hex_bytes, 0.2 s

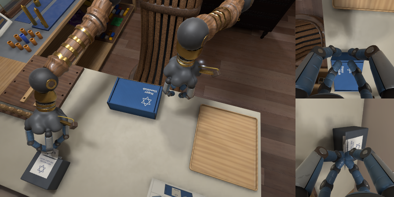R -396 656 139, -19 78 -60, -84 -44 -31, 1, tips 0 -11 173, 10 0 172, 0 10 172, -11 0 174. L 115 589 361, 0 100 0, 51 0 -86, 30, tips 0 25 179, 25 0 179, 0 -25 179, -24 0 179. Base. Camera 1555, -1 88 48, 100 2 0

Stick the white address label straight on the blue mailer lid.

87187C69D776884803FFF8008008008008008008008008007FA7FF80D8087F67F8800800800D8B800800800800800800800800800800800800804800800
